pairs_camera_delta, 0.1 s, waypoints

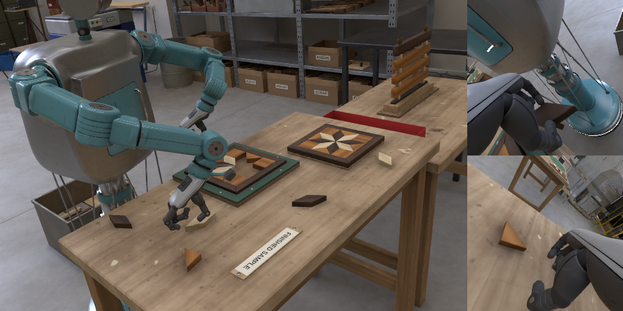R -115 184 1130, 12 89 44, -88 30 -38, 30, tips 16 15 107, 16 78 107, 6 43 74. L -145 -40 1576, 12 89 43, 94 -24 24, 21, tips 17 -23 107, 17 -72 108, 6 -45 63. Base. Camera 687, -12 -89 -43

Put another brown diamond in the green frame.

R: position x=+1 y=+0 z=+0 rotation rx=+0.0 ry=+0.0 rz=+0.1 grip=+1 thumb thumb_x=+0 thumb_y=+0 thumb_z=+0 index index_x=+0 index_y=+0 index_z=+0 middle middle_x=+0 middle_y=+0 middle_z=+0 | L: position x=+2 y=-1 z=-1 rotation rx=+0.0 ry=-0.1 rz=+0.1 grip=-15 thumb thumb_x=+1 thumb_y=-5 thumb_z=-1 index index_x=+1 index_y=+6 index_z=-2 middle middle_x=+0 middle_y=+0 middle_z=+0 | base forward=+19 left=+13 turn_left=-2.6
